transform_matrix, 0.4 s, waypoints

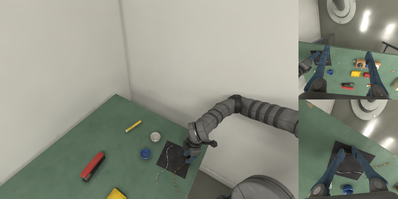R 472 -249 869, 0 0 -100, -29 96 0, 25. L 414 34 1076, 0 0 -100, 39 92 0, 124. Camera 595 129 1635, 16 -70 -69, -98 -21 -1
right matrix: -0.957 -0.289 -0.001 0.472 -0.289 0.957 -0.002 -0.249 0.001 -0.002 -1.000 0.869; gripper: 0.025
left matrix: -0.921 0.389 0.000 0.414 0.389 0.921 -0.001 0.034 0.000 -0.001 -1.000 1.076; gripper: 0.124

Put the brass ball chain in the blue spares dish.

right matrix: -0.957 -0.290 -0.002 0.472 -0.290 0.957 0.000 -0.249 0.002 0.000 -1.000 0.866; gripper: 0.019
left matrix: -0.921 0.389 0.000 0.415 0.389 0.921 -0.001 0.034 0.000 -0.001 -1.000 1.076
